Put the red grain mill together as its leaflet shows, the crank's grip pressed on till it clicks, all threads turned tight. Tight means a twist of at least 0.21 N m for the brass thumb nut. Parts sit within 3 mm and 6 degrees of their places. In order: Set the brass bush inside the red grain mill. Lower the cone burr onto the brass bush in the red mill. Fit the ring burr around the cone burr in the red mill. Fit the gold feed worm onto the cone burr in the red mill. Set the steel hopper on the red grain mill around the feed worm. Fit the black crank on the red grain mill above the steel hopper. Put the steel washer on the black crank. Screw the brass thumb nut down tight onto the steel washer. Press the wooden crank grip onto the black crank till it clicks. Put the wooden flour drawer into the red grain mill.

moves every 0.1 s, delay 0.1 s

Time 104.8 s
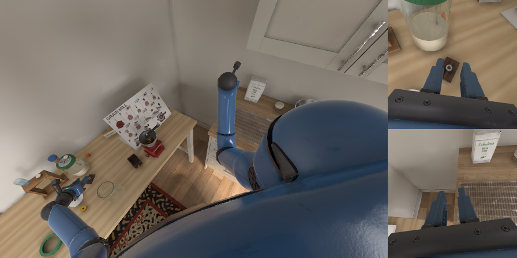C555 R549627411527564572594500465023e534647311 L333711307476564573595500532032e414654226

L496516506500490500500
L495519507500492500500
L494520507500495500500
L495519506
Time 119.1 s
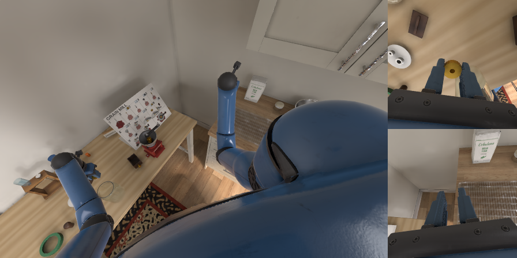C555 R549627411527564572594500465023e534647311 L362697309496600502598503521030e414649243

L536483545503511499500
L538483543502512499500
L540483541501512499500
L542484539501511499500
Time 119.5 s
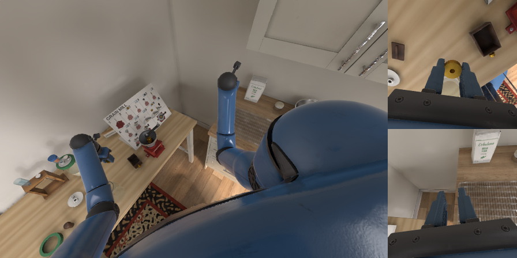C555 R549627411527564572594500465023e534647311 L379689330498600505600502504030e417646253

L543484537501511499500
L545484535500512499500
L546484533500512499500
L547485531499511500500
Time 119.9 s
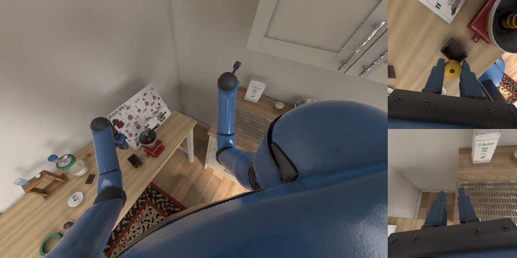C555 R549627411527564572594500465023e534647311 L399682347500600505599501486030e422640264

L547486527498511500500
L545486523497510500500
L535489516497508500500
L523492509498505500500
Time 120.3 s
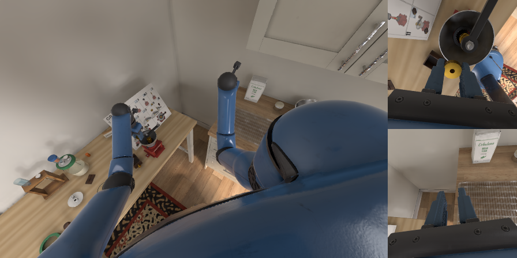C555 R549627411527564572594500465023e533647311 L419676359500600501596500471030e430633275

L511496503
hold
hold
hold
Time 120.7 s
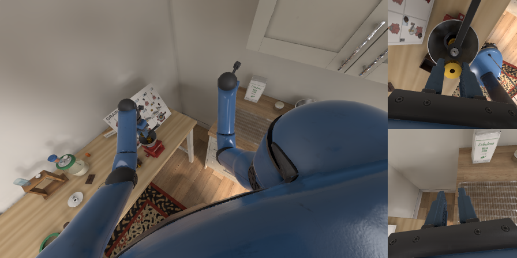C555 R549627411527564572594500465023e533647311 L423674361500600500595500468030e432630278

hold
hold
L500499497
hold
hold
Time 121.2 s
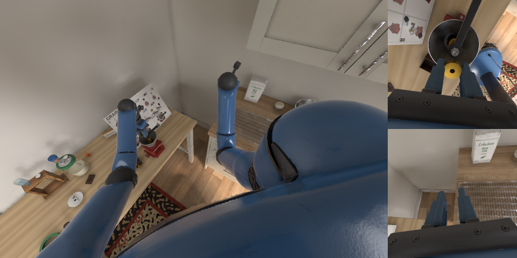C555 R549627411527564572594500465023e533647311 L423674361500600500595500468030e432630278

hold
L502500504
L505501510500501500500
L505503509
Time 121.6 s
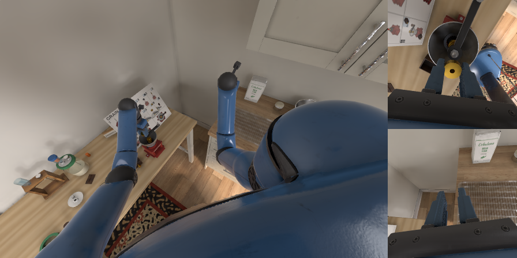C555 R549626411527564572594500465023e534647311 L424674363500600500595500468030e433629279

L503506504
hold
hold
hold
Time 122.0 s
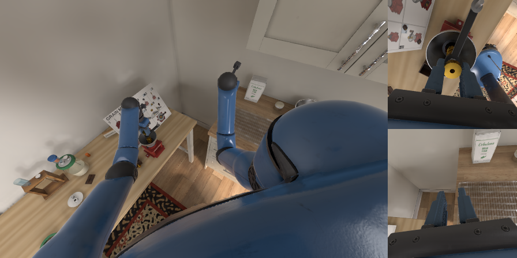C555 R548627411527564572594500465023e533647310 L425676366500600500594500467030e433625282

L499500496
hold
L499501497
L499502497
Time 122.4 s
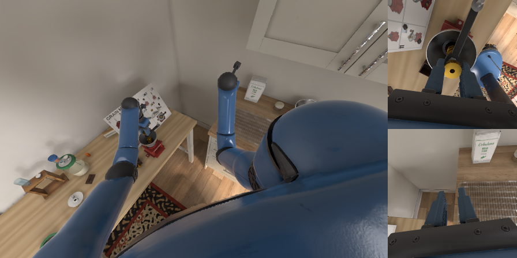C555 R549627411527564572594500465023e533647311 L425676366500600500594500467030e433626282

L499504497
L500506497
hold
hold
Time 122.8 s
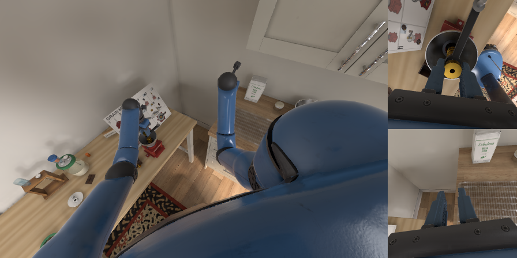C555 R549627411527564572594500465023e534647311 L425678366500600500594500467030e433626282

hold
L499502496
L499504496501503500500
L499502497501522500500
L499501497500542500500
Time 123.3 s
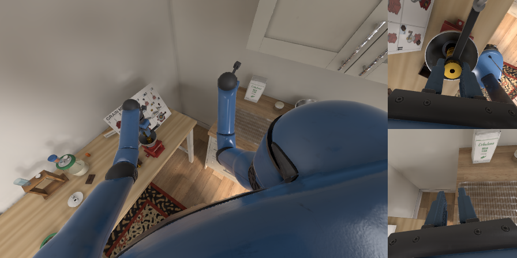C555 R549627411527564572594500465023e533647311 L425679366500600500594500465030e433626281

L499501497500550500500
L499501497500552500500
L499501496500552500500
L499501496500552500500
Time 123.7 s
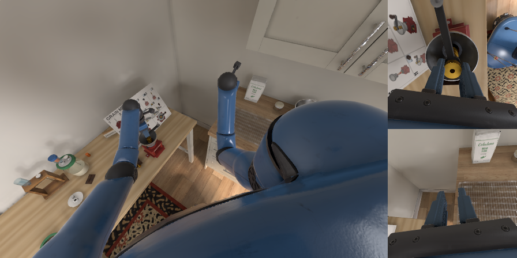C555 R548626411527564572594500465023e533647311 L425679366500600500549500413030e433626282

L499500497500552500500
L499500497500552500500
L499500497500552500500
L499500497500553500500
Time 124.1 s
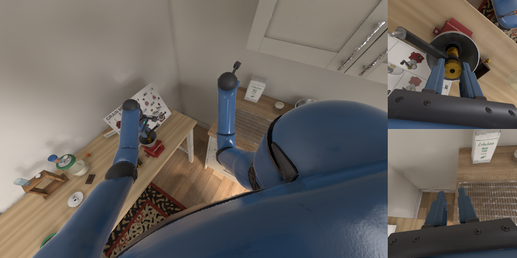C555 R548627411527564572594500465023e533647311 L425679366500600500473500404030e433626282

L499500497500553500500
L499500497500552500500
L499500497500552500500
L499500497500552500500
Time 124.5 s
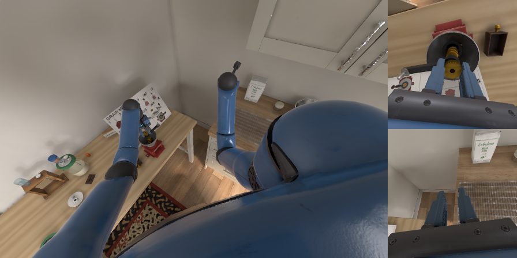C555 R548627411527564572594500465023e533647311 L425679366500600499412500452030e433625282

L499500497500552500500
L499500497500552500500
L499500497500552500500
L499500497500552499500
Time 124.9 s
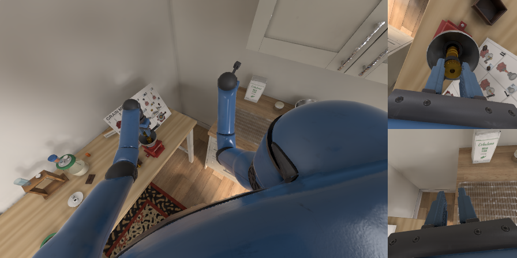C555 R548627411527564572594500465023e533647311 L425679366500600499404500529030e433625282

L499500497500553499500
L499500497500553500500
L499500497500552500500
L500500497500552500500
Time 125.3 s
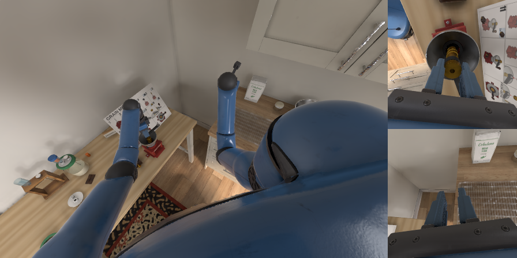C555 R548627411527564572594500465023e533647311 L425679366500600499454501589030e433625282

L500500497500552500500
L499500497500552499500
L499500496500552499500
L499500496500552500500
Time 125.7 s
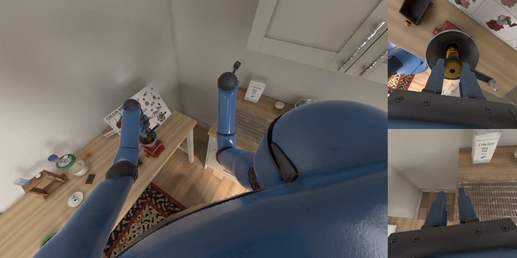C555 R549627411527564572594500465023e533647311 L425679366500600499530501595030e433625282

L499500497501552500500
L500500497501549500510
L500500497500531500500
hold
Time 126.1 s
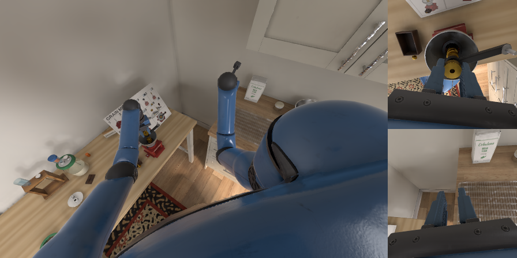C555 R549627411527564572594500465023e533647311 L425679366500600500588500547030e433626282

hold
L499500496
hold
L499500496501496500500
